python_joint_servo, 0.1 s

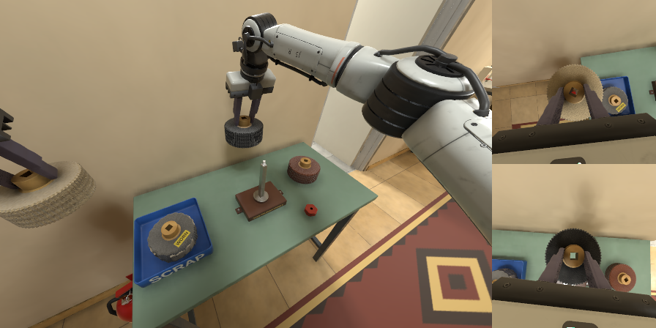R joints 104 6 -90 43 -89 81 22, 687 -64 292, 35 10 -93, 27 -96 0, 45. L joints 100 75 -67 118 -93 107 61, 429 384 322, 35 13 -93, 35 -94 0, 45. Torso joints 335. Base. Head -7 41. Camera 155 -9 552, 75 -9 -66, -12 -99 0
right.servo_j([1.813, 0.109, -1.577, 0.754, -1.555, 1.410, 0.380])
right.gripper.move(0.045)
left.servo_j([1.738, 1.305, -1.176, 2.058, -1.615, 1.866, 1.059])
left.gripper.move(0.045)
torso.move(0.335)
base.move(0.000, 0.000, 0.000)
head.move(-0.116, 0.715)

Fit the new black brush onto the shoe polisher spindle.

right.servo_j([1.884, 0.263, -1.608, 1.051, -1.522, 1.430, 0.534])
right.gripper.move(0.035)
left.servo_j([1.738, 1.306, -1.176, 2.061, -1.615, 1.865, 1.061])
left.gripper.move(0.035)
torso.move(0.336)
head.move(-0.119, 0.715)
